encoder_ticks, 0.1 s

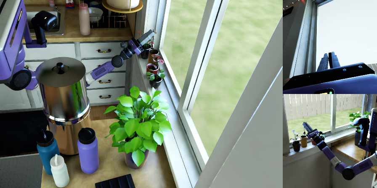R joints -44 42 32 86 119 -9 -146, 1033 274 248, 77 17 62, 16 -98 8, 15. Torso joints 397. Camera 659 -981 982, 20 70 -69, 98 -19 9
1547,2531,2416,3021,3402,1941,391,15,397

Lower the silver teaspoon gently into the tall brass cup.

1513,2536,2477,3007,3417,1891,350,8,397
